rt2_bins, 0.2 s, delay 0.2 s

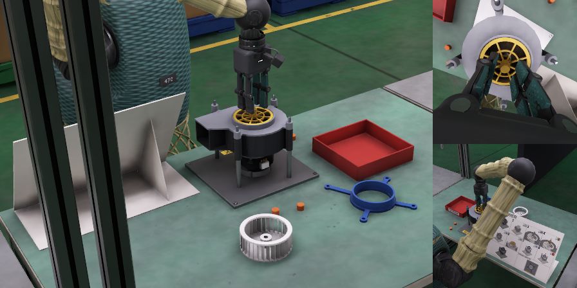R 623 -45 208, -1 -1 -100, 0 -100 1, 33. Base. Camera 1816 -1129 987, -68 55 -49, 65 76 -4

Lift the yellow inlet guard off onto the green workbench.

0 128 128 127 128 128 128 181 128 128 128
